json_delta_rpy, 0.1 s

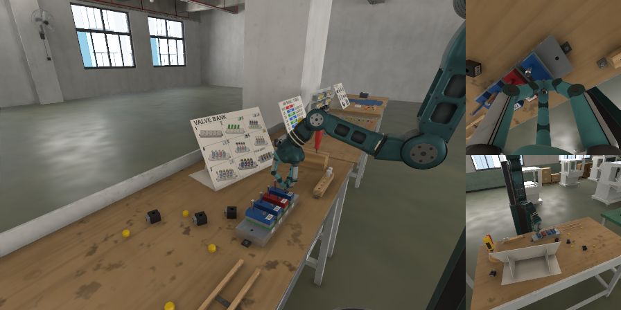R 442 33 95, 2 1 -100, -94 -34 -2, 0, tips 0 -8 151, 8 5 151, -7 4 150. Base. Camera 224 733 493, 49 -79 -38, -85 -53 1

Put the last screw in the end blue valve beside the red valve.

{"arm": {"position": {"x": 0.1, "y": 0.0, "z": -1.1}}}
